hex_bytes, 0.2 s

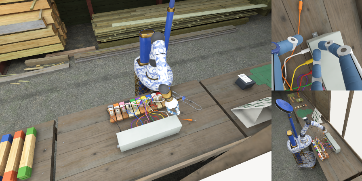R 278 913 534, 44 87 -21, -48 3 -88, 26, tips 0 -39 147, 10 6 147, -10 6 147. Base. Camera 1092, -2 77 64, 100 3 0

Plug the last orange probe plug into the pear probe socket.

99F6849618DF7E56B2D1B800800800800800800800800800800800800
